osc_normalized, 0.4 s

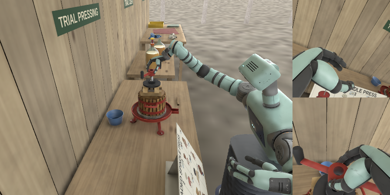R 704 -281 386, 32 50 -80, 84 -54 0, 33, tips 12 14 104, 20 59 106, 4 60 105. L 416 452 431, 33 -89 -31, -94 -35 0, 34, tips 13 -15 105, 20 -62 105, 6 -63 105. Base. Camera 614 827 816, 10 -87 -48, -99 -10 -2

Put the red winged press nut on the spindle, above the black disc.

[0.000, 0.001, -0.068, 0.007, 0.001, -0.007, 0.55, 0.000, 0.000, 0.000, 0.000, 0.000, 0.000, 0.000, 0.000, 0.000, 0.000, 0.000, 0.000, 0.000, 0.000, 0.000, 0.15, 0.000, 0.000, 0.000, 0.000, 0.000, 0.000, 0.000, 0.000, 0.000, 0.000, 0.000, 0.000]
